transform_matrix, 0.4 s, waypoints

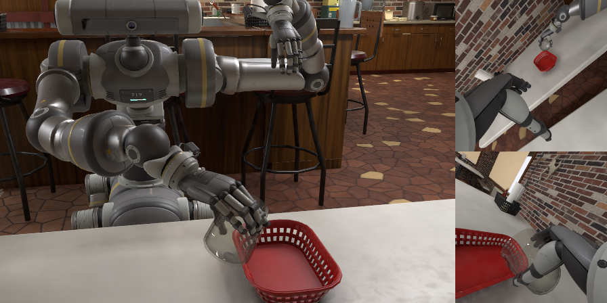R 923 171 853, 20 42 -89, 67 60 43, 72, tips 12 -4 105, 17 85 105, 3 76 106, -11 78 103, -24 75 92. L 480 356 1036, 0 0 -100, -100 0 0, 81, tips 13 10 103, 18 -89 104, 3 -89 105, -11 -90 102, -24 -88 86. Camera 1521 45 1191, -93 16 -33, 17 99 0
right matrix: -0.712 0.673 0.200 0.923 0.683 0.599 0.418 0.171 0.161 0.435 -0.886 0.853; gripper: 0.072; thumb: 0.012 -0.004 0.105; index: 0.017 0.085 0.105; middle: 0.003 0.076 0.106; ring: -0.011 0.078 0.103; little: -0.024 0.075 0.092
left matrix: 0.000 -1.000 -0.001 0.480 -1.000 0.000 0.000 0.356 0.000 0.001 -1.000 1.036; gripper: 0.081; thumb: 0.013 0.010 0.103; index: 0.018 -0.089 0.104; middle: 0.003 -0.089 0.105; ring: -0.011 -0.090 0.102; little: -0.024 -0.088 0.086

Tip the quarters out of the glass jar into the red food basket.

right matrix: -0.759 0.523 0.389 0.933 0.636 0.724 0.266 0.215 -0.142 0.449 -0.882 0.840; gripper: 0.056; thumb: 0.014 0.036 0.103; index: 0.017 0.063 0.108; middle: 0.004 0.059 0.103; ring: -0.010 0.074 0.103
left matrix: 0.000 -1.000 -0.001 0.480 -1.000 0.000 -0.001 0.356 0.001 0.001 -1.000 1.036
